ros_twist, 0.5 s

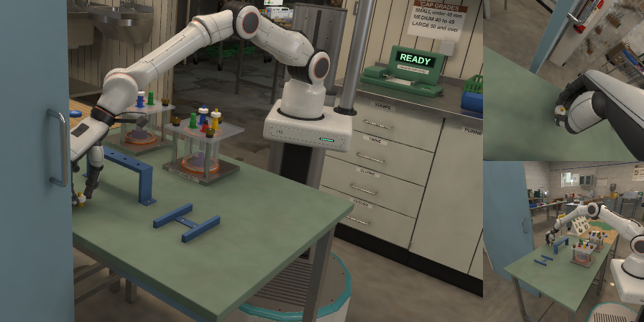R 737 -483 32, 0 0 -100, 87 -50 0, 21, tips 21 44 177, 34 86 179, 9 87 178, -14 58 85, -30 58 77. Base. Camera 1745 91 611, -92 -16 -37, -21 97 11

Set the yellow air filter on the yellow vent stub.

twist: {linear: {x: -0.008, y: -0.001, z: 0.090}, angular: {x: 0.00, y: 0.00, z: 0.00}}
gripper: {position: 0.006}
thumb: {thumb_x: 0.001, thumb_y: 0.002, thumb_z: 0.000}
index: {index_x: -0.002, index_y: -0.002, index_z: 0.000}
middle: {middle_x: 0.000, middle_y: -0.002, middle_z: 0.000}
ring: {ring_x: -0.001, ring_y: 0.003, ring_z: -0.008}
little: {little_x: -0.001, little_y: 0.002, little_z: -0.006}
cmd_vel: {linear: {x: 0.000, y: 0.000}, angular: {z: 0.000}}
